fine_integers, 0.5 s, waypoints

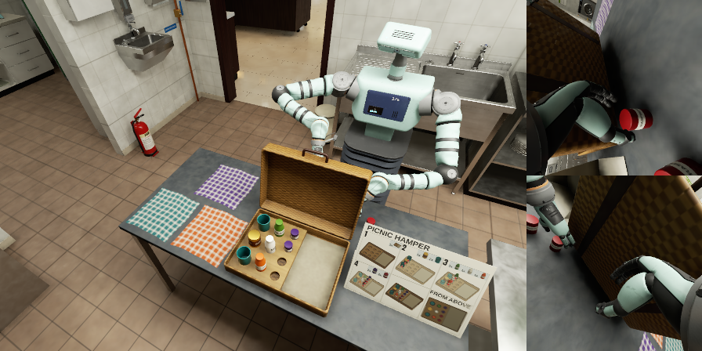R 420 -188 1031, 0 0 -100, 96 29 0, 48, tips 13 9 105, 18 70 105, 4 70 105. L 483 18 877, 36 15 -92, -39 92 0, 59, tips 13 -3 104, 18 -75 105, 3 -75 105. Base. Camera 1365 89 1944, -61 -37 -70, -48 87 -5
42002,-18822,103105,18708,25226,-2,4845,1284,877,10452,1794,6974,10547,364,6991,10504,48276,1838,87736,-5480,26912,1057,5910,1267,-344,10446,1783,-7520,10549,294,-7508,10503,0,0,0

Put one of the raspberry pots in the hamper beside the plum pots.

41999,-18825,103106,18706,25224,-7,4850,1315,834,10455,1790,6990,10547,354,7055,10508,49328,2014,84468,-5473,26920,1091,5948,1278,-348,10444,1777,-7599,10546,298,-7525,10505,6,8,0
